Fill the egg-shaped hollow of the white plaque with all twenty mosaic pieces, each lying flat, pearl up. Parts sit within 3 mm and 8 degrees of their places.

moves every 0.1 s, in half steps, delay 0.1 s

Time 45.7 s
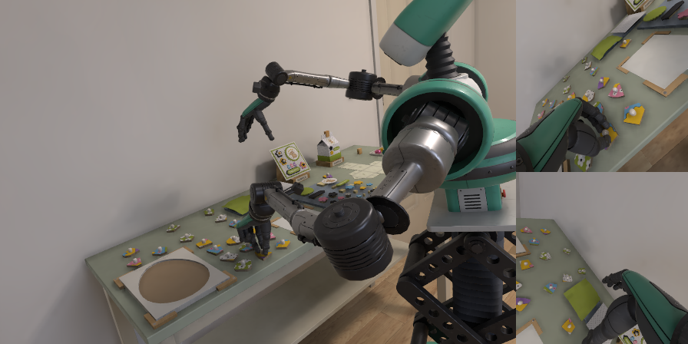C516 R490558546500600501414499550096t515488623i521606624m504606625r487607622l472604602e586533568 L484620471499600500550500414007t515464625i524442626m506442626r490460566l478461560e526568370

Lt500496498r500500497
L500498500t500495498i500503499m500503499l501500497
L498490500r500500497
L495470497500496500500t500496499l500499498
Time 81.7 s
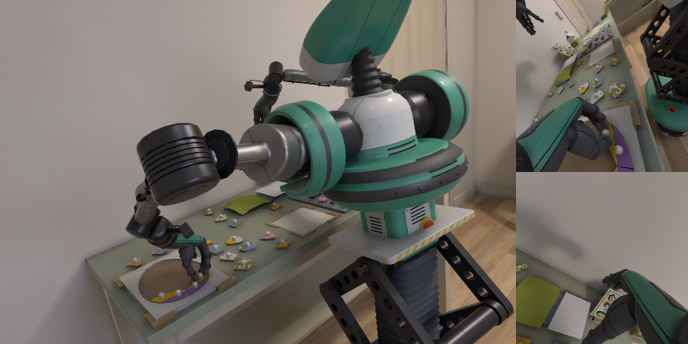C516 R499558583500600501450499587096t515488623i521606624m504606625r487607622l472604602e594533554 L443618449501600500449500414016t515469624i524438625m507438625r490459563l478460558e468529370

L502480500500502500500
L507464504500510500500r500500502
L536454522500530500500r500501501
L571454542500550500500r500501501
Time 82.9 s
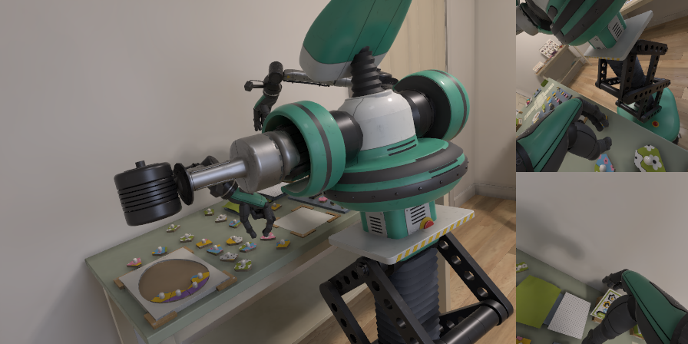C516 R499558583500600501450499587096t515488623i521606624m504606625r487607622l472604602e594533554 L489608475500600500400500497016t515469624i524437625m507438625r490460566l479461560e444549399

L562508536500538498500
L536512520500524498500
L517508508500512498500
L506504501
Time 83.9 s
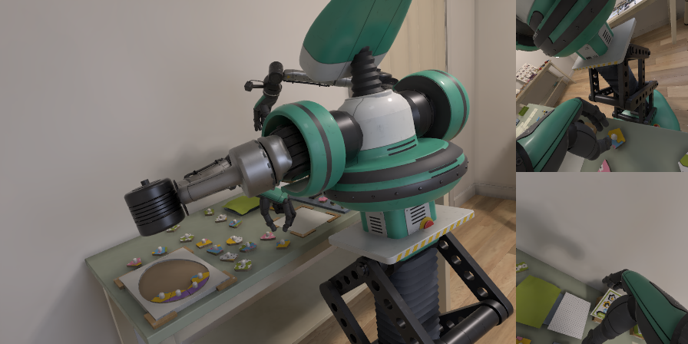C516 R499558583500600501450499587096t515488623i521606624m504606625r487607622l472604602e594533554 L498610480501600500402501517016t515469624i524437625m507438625r490460566l479461560e441558413

L500536500
L502546500e501506506
L502542502
L500530502
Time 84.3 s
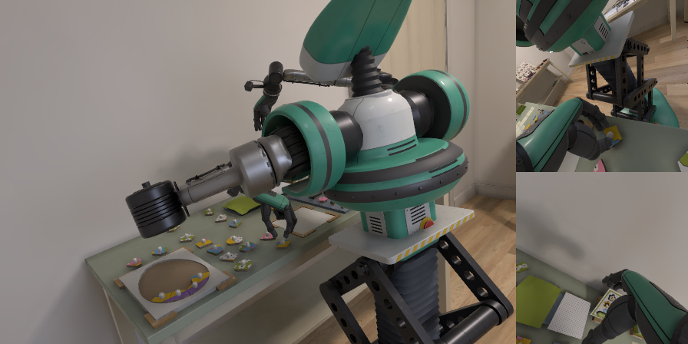C516 R499558583500600501450499587096t515488623i521606624m504606625r487607622l472604602e594533554 L498617481500600500402500517016t515469624i524437625m507438625r490460566l479461560e441559414

L500516498
hold
L500500500t500497500i500502500m500503500
Lt500495500i500504500m500505500
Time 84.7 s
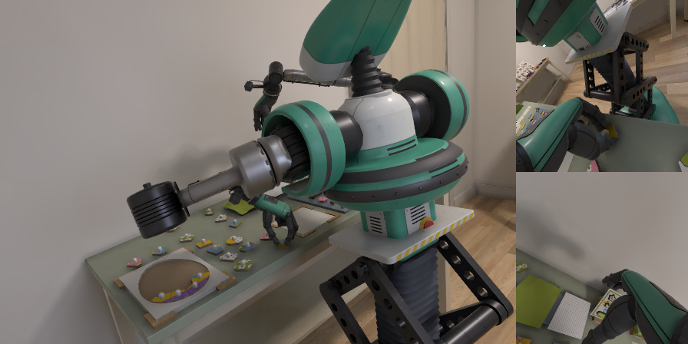C516 R499558583500600501450499587096t515488623i521606624m504606625r487607622l472604602e594533554 L498620481500600500402500517016t515469624i524437625m507438625r490460566l479461560e441560414

Lt500495500i500504500
Lt500495500i500505500m500505500
Lt500499500i499500500m500501500
Lt500496499i500500499m499502499r500500498l500500498
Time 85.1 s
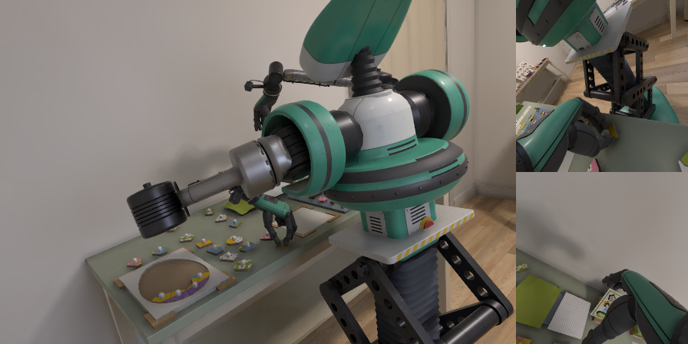C516 R499558583500600501450499587096t515488623i521606624m504606625r487607622l472604602e594533554 L498620481500600500402500517007t515464625i523442625m507442626r490460566l479461560e441560414

Lt500496498r500500497
L500498500t500495499i500502500m500504499l500500497
L500490500t500496499i500503500r500500497
L498474498m500503499r500499498l500499498
L489460494
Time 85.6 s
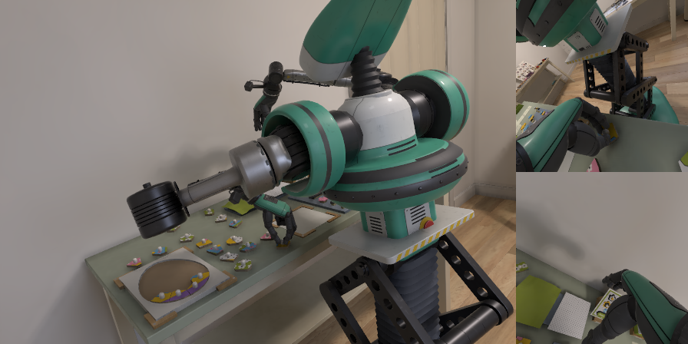C516 R499558583500600501450499587096t515488623i521606624m504606625r487607622l472604602e594533554 L498619481500600500402500517005t515463625i524442625m507443626r490460562l479461557e441559413

L458450476500498500500r500499499
L426448457
L402462442498496500500
L391482435
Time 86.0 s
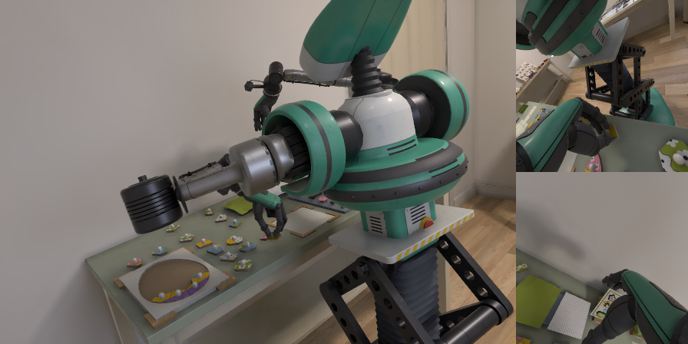C516 R499558583500600501450499586096t515488623i521606624m504606625r487607622l472604602e594533554 L488609475500600501401499516005t515463625i524442625m506443625r490459561l478460556e443550401

L388494434498498500500
L386498434498498500500
L385500436
L386502434498496502500
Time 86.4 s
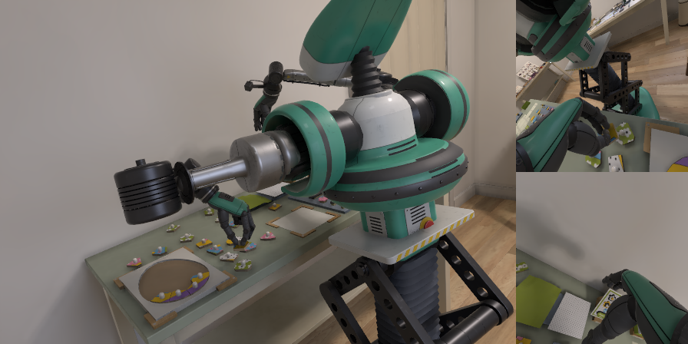C516 R499558583500600501450499587096t515488623i521606624m504606625r487607622l472604602e594533554 L465607462500600500401500514005t515463625i524442625m506443625r490459561l478460556e450541388

L388502434
L390504435e512494484
L398512441498498500500
L415522450
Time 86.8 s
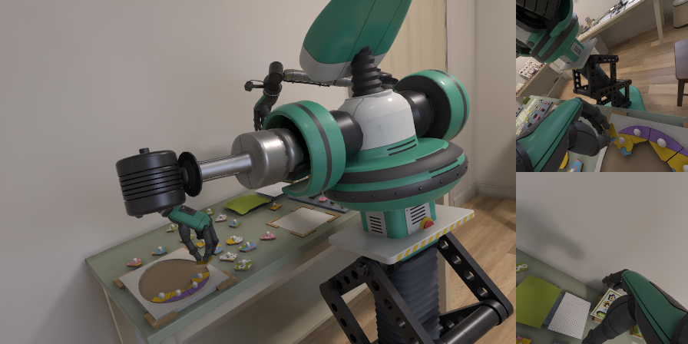C516 R499558583500600501450499587096t515488623i521606624m504606625r487607622l472604602e594533554 L442608449500600500401500512005t515463625i524442625m506443625r490459561l478460556e452538384

L449532470
L480534489500500502500
L498524500
hold
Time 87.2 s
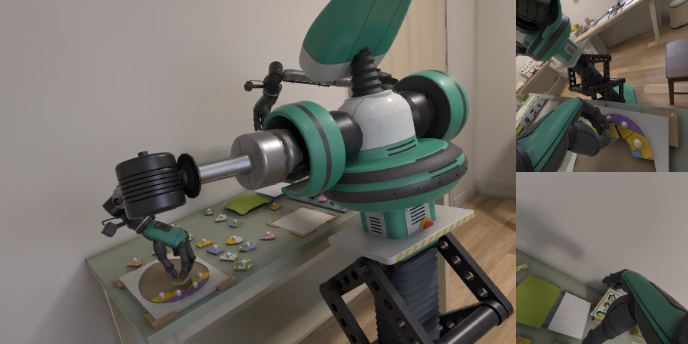C516 R499558583500600501450499587096t515488623i521606624m504606625r487607622l472604602e594533554 L433614444500600500401500511005t515463625i524442625m506443625r490459561l478460556e451539386

hold
hold
hold
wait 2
L500502502498496500500
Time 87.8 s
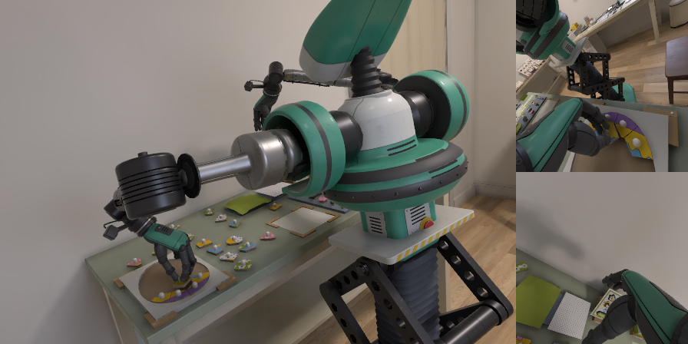C516 R499558583500600501450499587096t515488623i521606624m504606625r487607622l472604602e594533554 L433614444500600500401500511005t515463625i524442625m506443625r490459561l478460556e451539386

L500504502496494499500
L500508502
L500510502498498500500
L502512500
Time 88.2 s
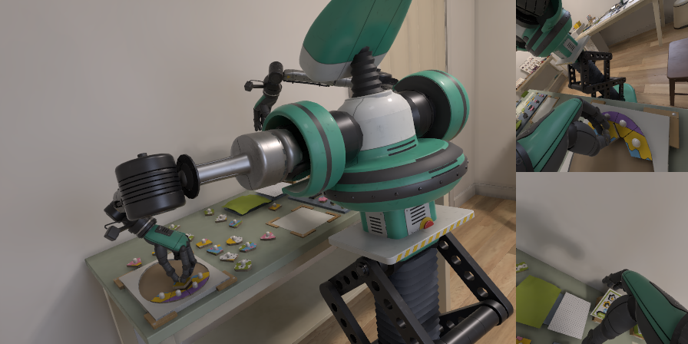C516 R499558583500600501450499587096t515488623i521606624m504606625r487607622l472604602e594533554 L433616444500600498400501508005t515463625i524442625m506443625r490459561l478460556e451540387

L502512500
hold
L500502500
hold
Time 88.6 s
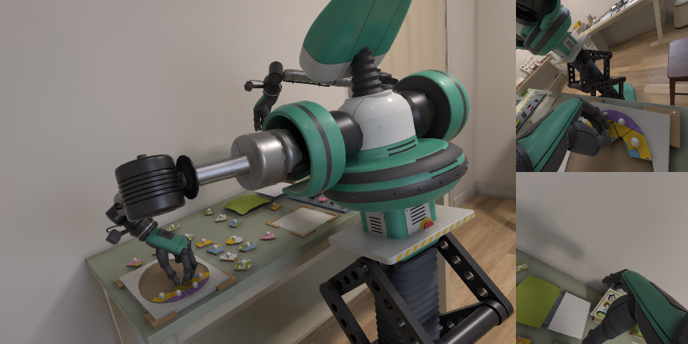C516 R499558583500600501450499587096t515488623i521606624m504606625r487607622l472604602e594533554 L433617444500600498400501508005t515463625i524442625m506443625r490459561l478460556e450541387

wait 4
L503500497500500502500
L507500495
L505502497
Lt499497499m500501499
L500502500t500499500i500501500m500501500
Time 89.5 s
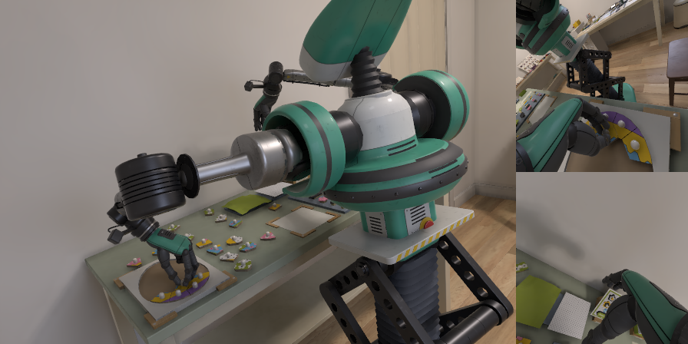C516 R499558583500600501450499587096t515488623i521606624m504606625r487607622l472604602e594533554 L434618444500600498400500508005t515463625i524442625m506443625r490459561l478460556e451540386

Lt500501500i500499500m500499500
Lt500501500i500498500m500499500
Lt500502500i500497500m500498500
Lt500503500i500497500m500497500
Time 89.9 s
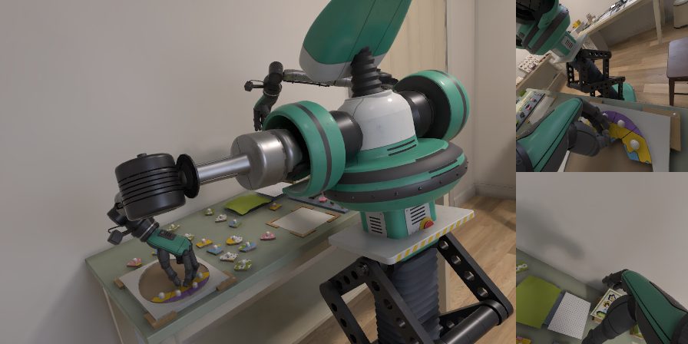C516 R499558583500600501450499587096t515488623i521606624m504606625r487607622l472604602e594533554 L434618444500600498400500508008t515465625i524441625m506442625r490459561l478460556e451540386

Lt500504500i500496500m500496500
Lt500504500i500498500m500496500r500500502l500500502
hold
Lt500501500
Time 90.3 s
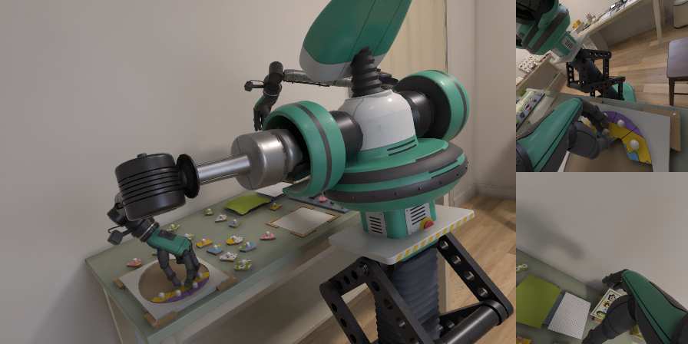C516 R499558583500600501450499587096t515488623i521606624m504606625r487607622l472604602e594533554 L434618444500600498400500508016t515469625i524438625m506438625r490459562l478460557e451540386

L500496500r500500502l500500501
L502480500500496500500r500500502l500500501
L503462507500486502500
L510454529500458502500r500500502
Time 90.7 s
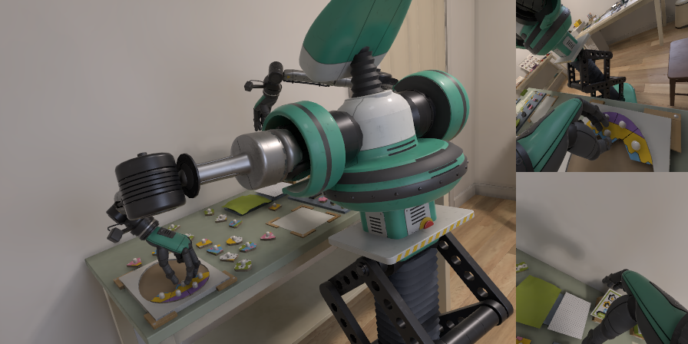C516 R499558583500600501450499587096t515488623i521606624m504606625r487607622l472604602e594533554 L434614444499600498400499504017t515469625i524438625m506437625r490459565l478460558e452539385

L518456555502430502500r500501501l501501501
L526470575502414502500
L530484585504410501500
L532494589504410501500
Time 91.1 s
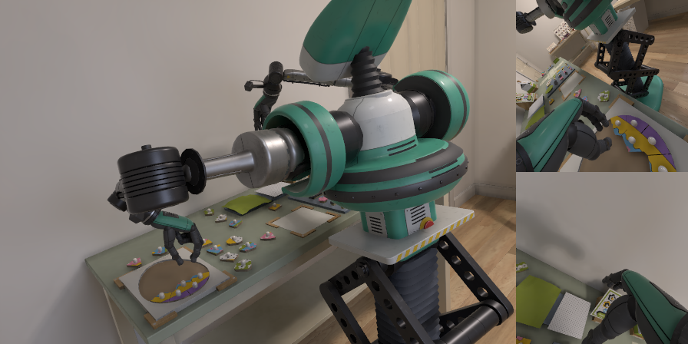C516 R499558583500600501450499587096t515488623i521606624m504606625r487607622l472604602e594533554 L438608458499600498412498452017t515469625i524438625m506437625r490460566l479461559e455536382

L532498589504410501500e514492485
L532500589504408501500
L530500588503410503500
L527502580503420503500
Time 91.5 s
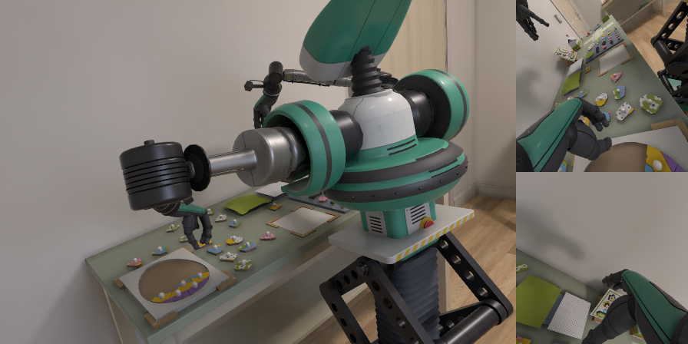C516 R499558583500600501450499587096t515488623i521606624m504606625r487607622l472604602e594533554 L444608475499600498458498409017t515469625i524438625m506437625r490460566l479461559e456533380

L526502569504432501500
L521504554504446501500
L513510536504462501500
L506510518502478500500
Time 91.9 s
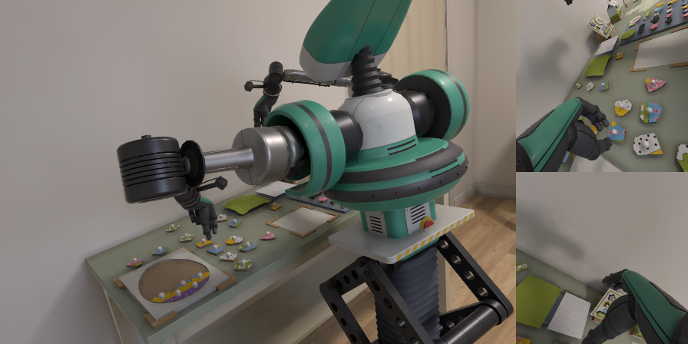C516 R499558583500600501450499587096t515488623i521606624m504606625r487607622l472604602e594533554 L448609487500600500496500400017t515469625i524438625m506437625r490460566l479461559e454533384

L503506507500490500500
hold
hold
hold
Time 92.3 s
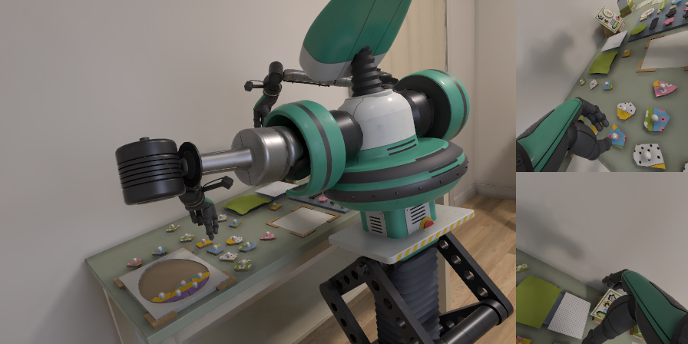C516 R499558583500600501450499587096t515488623i521606624m504606625r487607622l472604602e594533554 L449610488500600500500500400017t515469625i524438625m506437625r490460566l479461559e453533384

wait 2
L500518498502500500500
L502536498
L502546498
L502542500
